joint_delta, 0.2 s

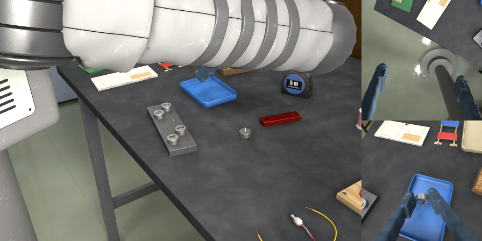R joints 70 23 -83 69 127 -66 -44, 616 24 864, -2 67 -74, 100 6 3, 24. L joints 102 69 -77 127 -122 136 -169, 371 309 1114, 0 0 -100, 0 -100 0, 124. Camera -122 -567 1288, 63 59 -51, 66 -75 -6

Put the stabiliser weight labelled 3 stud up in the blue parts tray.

R483491508473511502490499 L500500500500501499500500
